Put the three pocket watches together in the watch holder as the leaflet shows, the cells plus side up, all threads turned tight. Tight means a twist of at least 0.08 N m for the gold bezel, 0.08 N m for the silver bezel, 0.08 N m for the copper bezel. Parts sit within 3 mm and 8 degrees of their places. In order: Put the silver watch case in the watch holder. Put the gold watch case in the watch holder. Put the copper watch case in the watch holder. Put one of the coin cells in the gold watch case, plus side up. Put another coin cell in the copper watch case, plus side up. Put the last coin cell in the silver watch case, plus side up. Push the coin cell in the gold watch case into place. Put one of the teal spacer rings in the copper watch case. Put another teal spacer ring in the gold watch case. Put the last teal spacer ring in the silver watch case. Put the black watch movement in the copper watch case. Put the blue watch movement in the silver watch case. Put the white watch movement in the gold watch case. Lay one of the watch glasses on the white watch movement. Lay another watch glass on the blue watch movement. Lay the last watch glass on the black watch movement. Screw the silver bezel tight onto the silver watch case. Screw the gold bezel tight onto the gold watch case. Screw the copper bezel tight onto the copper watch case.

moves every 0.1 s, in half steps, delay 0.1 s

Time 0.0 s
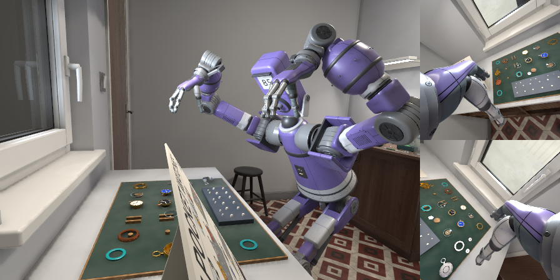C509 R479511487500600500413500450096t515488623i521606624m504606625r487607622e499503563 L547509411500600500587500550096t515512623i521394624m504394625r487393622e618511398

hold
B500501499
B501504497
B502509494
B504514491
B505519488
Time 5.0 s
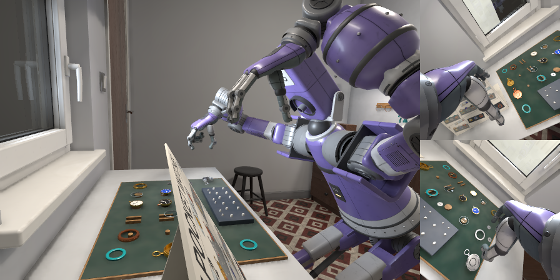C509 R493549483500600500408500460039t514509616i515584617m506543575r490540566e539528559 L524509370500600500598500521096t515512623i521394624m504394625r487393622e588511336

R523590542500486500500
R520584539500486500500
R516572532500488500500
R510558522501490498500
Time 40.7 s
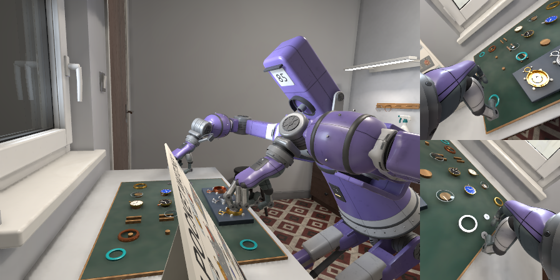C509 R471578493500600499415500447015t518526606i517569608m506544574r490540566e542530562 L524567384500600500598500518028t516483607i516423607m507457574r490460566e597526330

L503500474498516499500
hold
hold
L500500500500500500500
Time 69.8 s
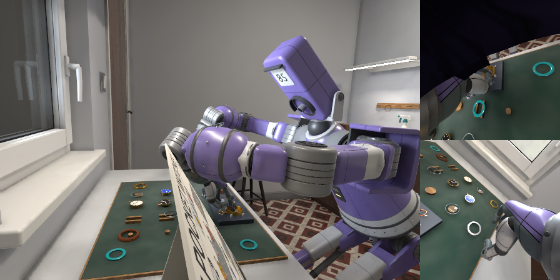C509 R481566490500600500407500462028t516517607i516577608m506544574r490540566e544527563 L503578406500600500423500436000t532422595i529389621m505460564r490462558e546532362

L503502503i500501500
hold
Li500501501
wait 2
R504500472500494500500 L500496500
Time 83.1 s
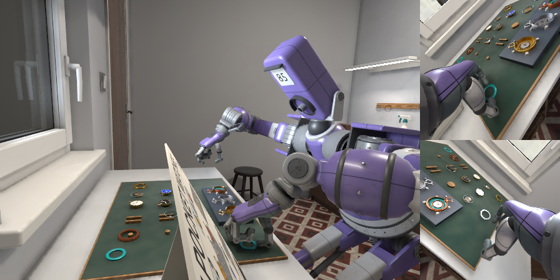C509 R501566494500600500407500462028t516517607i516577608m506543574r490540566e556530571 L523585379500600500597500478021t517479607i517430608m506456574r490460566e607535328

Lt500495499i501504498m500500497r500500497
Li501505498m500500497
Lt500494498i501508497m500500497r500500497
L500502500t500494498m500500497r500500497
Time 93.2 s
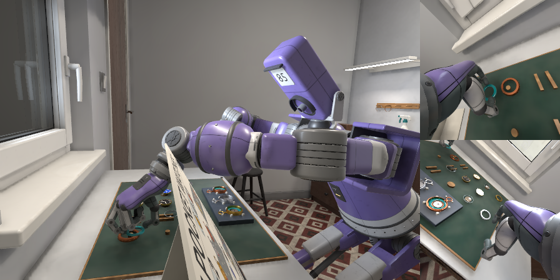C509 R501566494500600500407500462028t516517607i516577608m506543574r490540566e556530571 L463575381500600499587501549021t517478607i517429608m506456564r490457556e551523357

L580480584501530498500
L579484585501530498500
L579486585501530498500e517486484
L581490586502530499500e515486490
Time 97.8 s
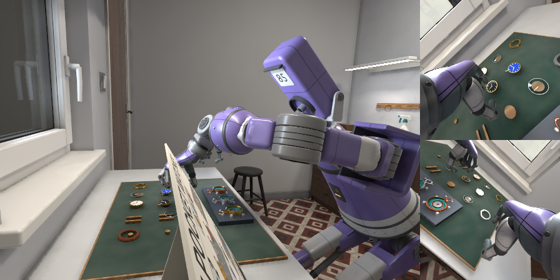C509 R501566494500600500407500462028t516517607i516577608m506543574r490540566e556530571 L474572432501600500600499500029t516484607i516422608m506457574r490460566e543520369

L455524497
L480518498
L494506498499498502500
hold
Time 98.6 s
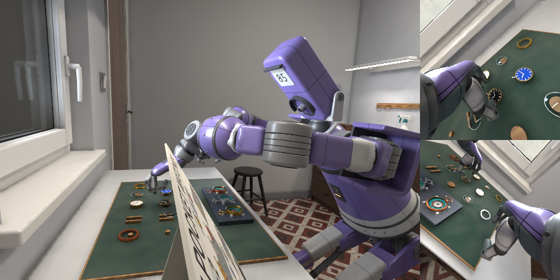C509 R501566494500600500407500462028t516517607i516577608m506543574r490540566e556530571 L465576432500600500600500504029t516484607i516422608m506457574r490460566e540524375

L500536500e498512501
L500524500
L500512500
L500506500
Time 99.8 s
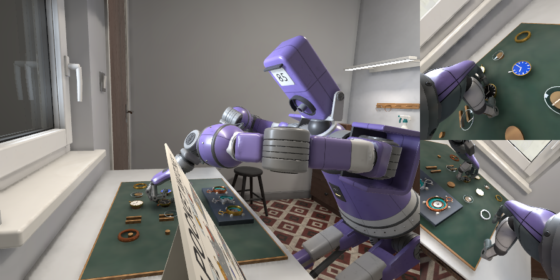C509 R501566494500600500407500462028t516517607i516577608m506543574r490540566e556529571 L465583432500600500600500504022t517480607i517429608m506457574r490460566e539527375

Lt500496498i501505498m500500497r500500497
Lt500496499i500502499
Lt500495499i501504499m500500497r500500497
Li501505498m500500497r500500497
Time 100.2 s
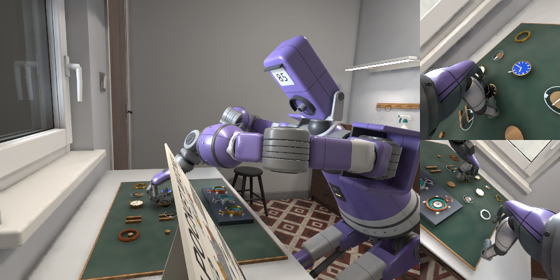C509 R501566494500600500407500462028t516517607i516577608m506543574r490540566e556529571 L465583432500600500600500504021t517479607i517429608m506457571r490460563e539527375

Lt500494498i501506498m500500497
Li501507498m500500497r500499498
hold
Lt500493497i501508497m500499498r500499498
hold
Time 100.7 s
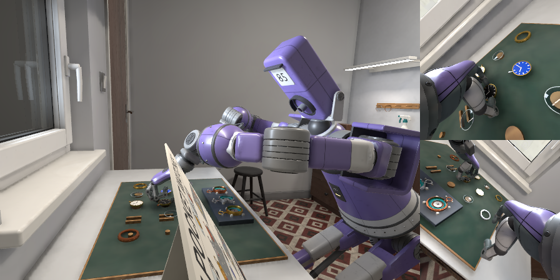C509 R501566494500600500407500462028t516517607i516577608m506543574r490540566e556529571 L465583432500600500600500504021t517479607i517429608m506456567r490458560e539527375

Lt500491497i501510497m500499498r500499498
hold
L502502501
Lt500489497i502511496m500500498r500500499
L500502500
hold
Lt501489496r500499499
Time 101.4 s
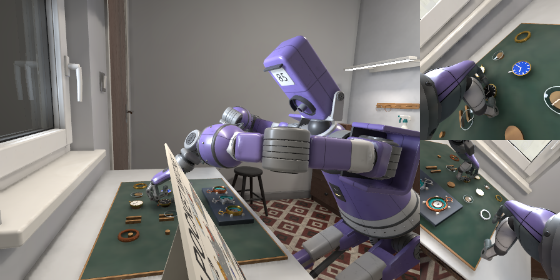C509 R501566494500600500407500462028t516517607i516577608m506543574r490540566e556529571 L465583432500600500600500504022t516479607i517429608m506455564r490458557e539527375

L500496500
L502486501
L512474508500504500500
L530464517500508500500
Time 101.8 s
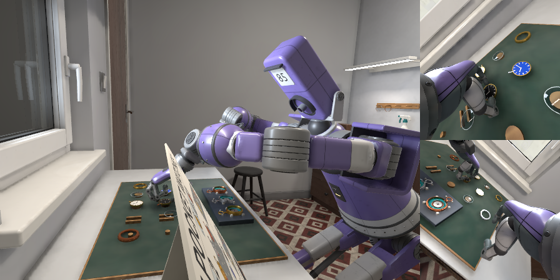C509 R501566494500600500407500462028t516517607i516577608m506543574r490540566e556529571 L466582432500600500600500504022t517479607i517429608m506455563r490457556e539526375

L550460527500518500500
L566464538500528500500e517472476
L575474543500536500500
L577482543501538498500
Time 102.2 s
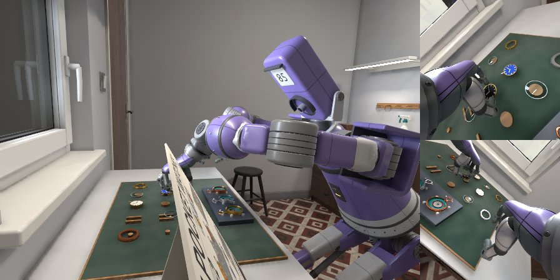C509 R501566494500600500407500462028t516517607i516577608m506543574r490540566e556530571 L477574438499600500599501489022t517479607i517429608m506455563r490457556e542521370

L577486543501538498500
L579492544501538498500e510490486
L581498544500538500500
L581504544500538500500
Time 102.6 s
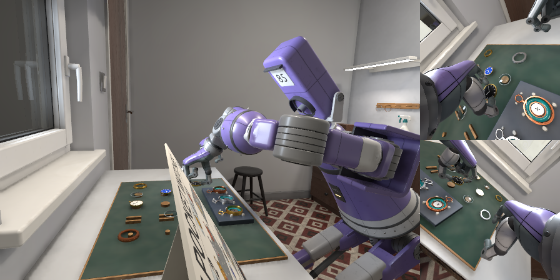C509 R501566494500600500407500462028t516517607i516577608m506543574r490540566e556530571 L491571446499600500594500465022t517479607i517429608m506455563r490457556e544520368

L575512543501536498500
L562518537501530498500
L545522525501522498500
L525524514e498506501
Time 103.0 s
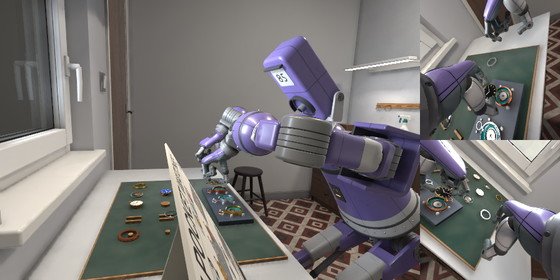C509 R501566494500600500407500462028t516517607i516577608m506543574r490540566e556530571 L507574455499600500581500442022t517479607i517429608m506455563r490457556e544521367

L513522506501504498500
hold
hold
hold
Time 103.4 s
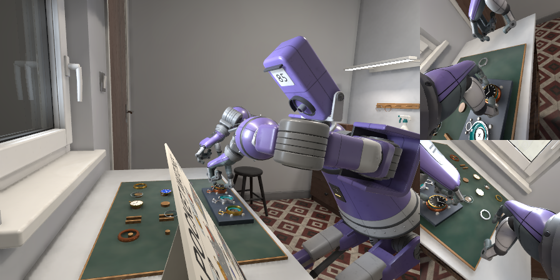C509 R501566494500600500407500462028t516517607i516577608m506543574r490540566e556530571 L510577456500600500579500439022t517479607i517429608m506455563r490457556e544522367

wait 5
L498502499
L498506499499502502500
L500508500
L502506499500500500500t500492497i501509497
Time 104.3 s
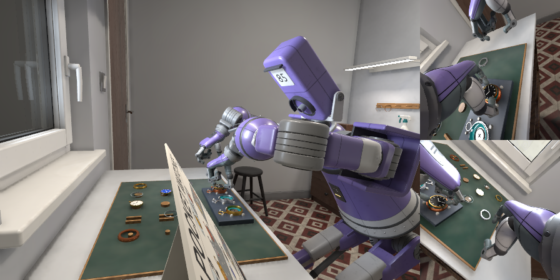C509 R501566494500600500407500462028t516517607i516577608m506543574r490540566e556530571 L510578456500600500579500439022t517479607i517429608m506455563r490457556e544522367

Lt500497499i500503499
Lt500501500i500499500
Lt500502500
Lt500503500i500498500
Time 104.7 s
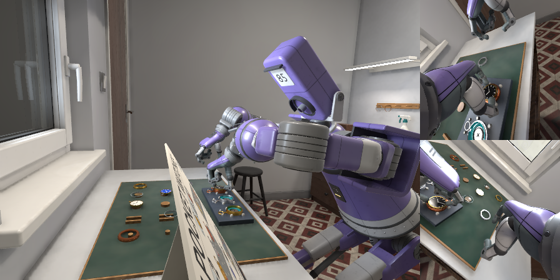C509 R501566494500600500407500462028t516517607i516577608m506543574r490540566e556530571 L510579456500600500579500439022t517479607i517429608m506455563r490457556e544523367

Lt499503500i499495500m500501504r500501503
Lm500501507r500502506
Lm500501507r500503507
Lm500500506r500502506
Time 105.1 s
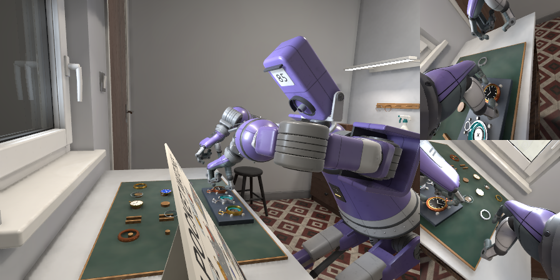C509 R501566494500600500407500462028t516517607i516577608m506543574r490540566e556530571 L510579456500600500579500439027t516482607i516425608m506456567r490458559e544523367

Lm500500504
Lr500500502
hold
Lm500500501
L496498501
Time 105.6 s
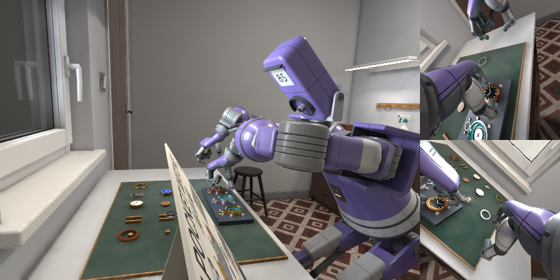C509 R501566494500600500407500462028t516517607i516577608m506543574r490540566e556530571 L510579456500600500579500439027t516483607i516424608m506457573r490460565e544523367

L485480500500498500500
L469462499500492500500t500501500i500499500
L442462500500474500500
L415472498500454500500
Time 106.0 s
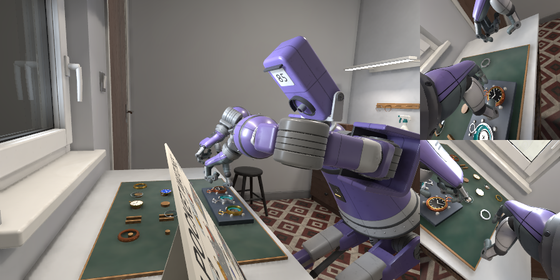C509 R501566494500600500407500462028t516517607i516577608m506543574r490540566e556530571 L505574456500600500582500442028t516483607i516423608m506457574r490460566e543520369

L401486498500440500500e474480559
L395492497499430502500
L392500498499426502500
L395506497499424502500
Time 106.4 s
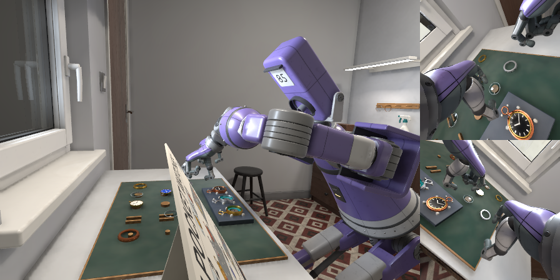C509 R501566494500600500407500462028t516517607i516577608m506543574r490540566e556530571 L488571456500600500597500476029t516484607i516423608m506457574r490460566e539518379

L401514496499426502500
L411516499499430502500
L434522499498442501500e483536593
L459522498498460501500e492538562
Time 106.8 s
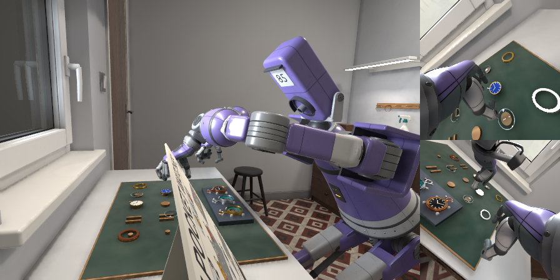C509 R501566494500600500407500462028t516517607i516577608m506543574r490540566e556530571 L466573455501600500595499532029t516484607i516423608m506457574r490460566e533523403

L482518499499478502500e494526536
Le499508510
L500502500499498502500
hold
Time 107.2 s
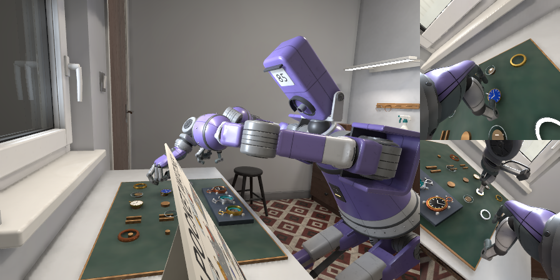C509 R501566494500600500407500462028t516517607i516577608m506543574r490540566e556529571 L462576455500600500589500545029t516484607i516423608m506457574r490460566e533526407

L500506500
L500520500e496520499
L501534498e495536494
L499534498
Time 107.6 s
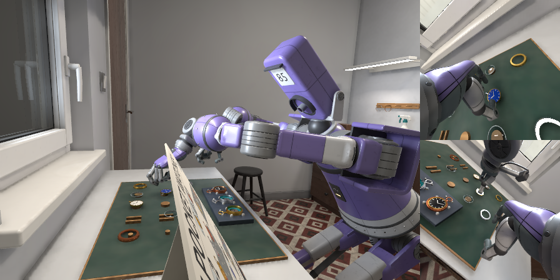C509 R501566494500600500407500462028t516517607i516577608m506543574r490540566e556530571 L462578455500600500589500546029t516484607i516423608m506457574r490460566e532529407

L498524499
L500512500
hold
hold
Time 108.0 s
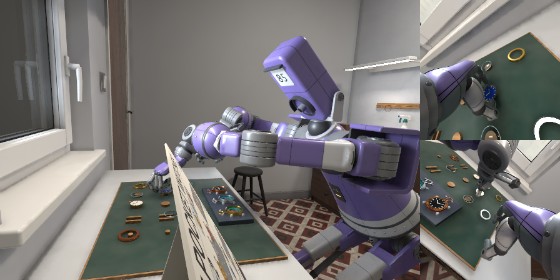C509 R501566494500600500407500462028t516517607i516577608m506543574r490540566e556530571 L462583455500600500589500546029t516484607i516423608m506457574r490460566e532532407

Lt500497500i500503500
L500502500t501495500i501505500
Lt501494500i501505500
Li501505500
Li500505500
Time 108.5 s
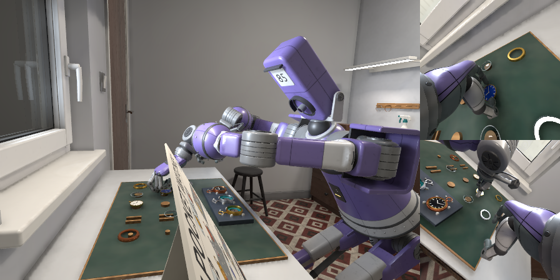C509 R501566494500600500407500462028t516517607i516577608m506543574r490540566e556530571 L462583455500600500589500546021t517479607i517428608m506457574r490460566e532532407

Lt500502499i500502499
Lt500497498i501506497m500500498r500500499
Lt500492497i501509496m500500497r500500497
Lt500489497i501509496m500500497
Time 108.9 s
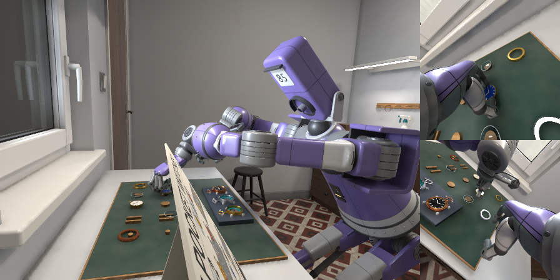C509 R501566494500600500407500462028t516517607i516577608m506543574r490540566e556530571 L462583455500600500589500546022t517480607i517430607m506457574r490460565e532532407

Lt501488496i502512496m500500497r500500497
Lt500491497i501508497m500500497r500500497
Lt500495498i501506499m500500497
Lm500500497r500500497
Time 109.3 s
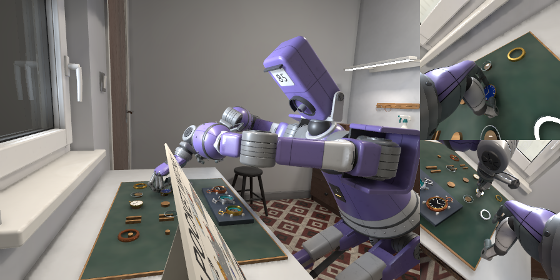C509 R501566494500600500407500462028t516517607i516577608m506543574r490540566e556530571 L462583455500600500589500546021t517479607i517429608m506456569r490460561e532532407

Li501506498m500500497
Lm500500497r500499497
hold
Lm500499497
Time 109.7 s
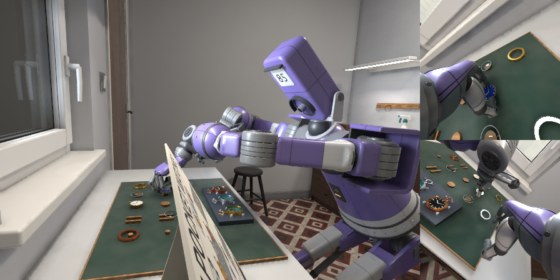C509 R501566494500600500407500462028t516517607i516577608m506543574r490540566e556530571 L462583455500600500589500546021t517479607i517429608m506456565r490459558e532532407

L500494500r500499499
L502484499
L519468493500508500500
L547456482500520500500r500499499
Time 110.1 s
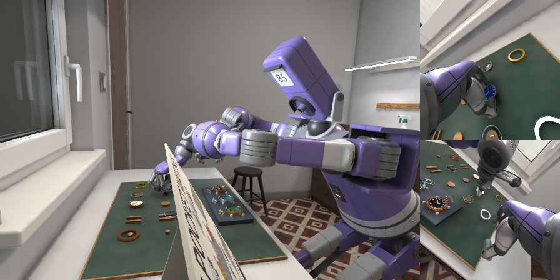C509 R501566494500600500407500462028t516517607i516577608m506543574r490540566e556530571 L462581455500600500589500545022t517479607i517429608m506455563r490458556e532531407

L573456471500536500500
L596462463500556500500t499494498i501507497
L607476460501570498500t499493498i501509497e540486364
L612484458501576498500t500491497e551494367
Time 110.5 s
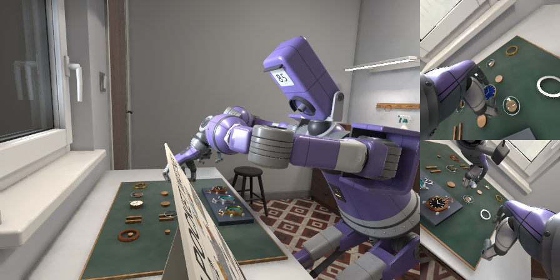C509 R501566494500600500407500462028t516517607i516577608m506543574r490540566e556530571 L481572448499600500600501509022t517479607i517429608m506455563r490457556e537526380

L610490459501574498500t500490497i502511496e557504381
L612498458501576498500t500489496i502512495e566514388
L607508460499574498500e568518401
L597518466499566498500e565520419
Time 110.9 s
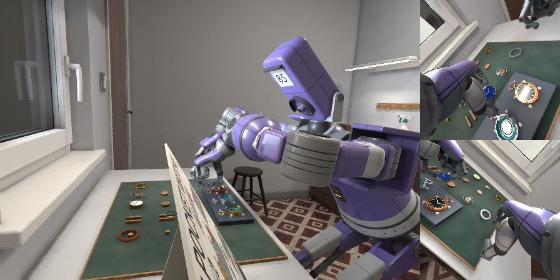C509 R501566494500600500407500462028t516517607i516577608m506543574r490540566e556530571 L503571439498600500591501458021t516479607i517429608m506455563r490457556e550528357

L574526474501548496500
L544532484501526496500
L519526493501510498500
L504514499t500492497i501509496
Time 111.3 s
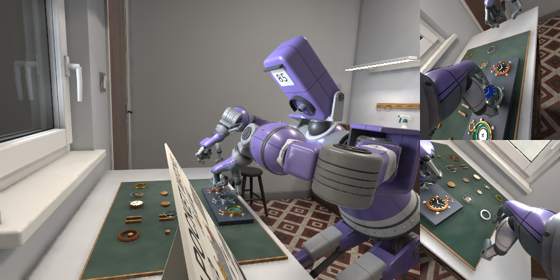C509 R501566494500600500407500462028t516517607i516577608m506543574r490540566e556530571 L514576435499600500579500439021t516479607i517429608m506455563r490457556e557532349

Lt500495498i501506498
L502500501501500498500
hold
L500500500
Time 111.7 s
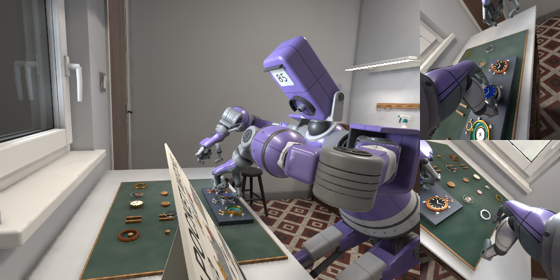C509 R501566494500600500407500462028t516517607i516577608m506543574r490540566e556530571 L514577435500600500579500439021t516479607i517429608m506455563r490457556e557533349

hold
L502502501
L504504501
L504506501
L502506501
L500506500
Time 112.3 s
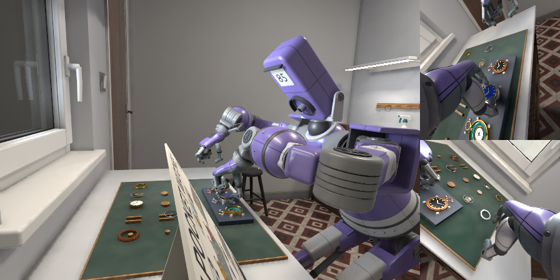C509 R501566494500600500407500462028t516517607i516577608m506543574r490540566e556530571 L515578436500600500579500439021t516479607i517429608m506455563r490457556e557533349

Lt500498499i500503499
L500502500t500500501i500501500
Lt500501500i500499500
Lt500502500i500498500
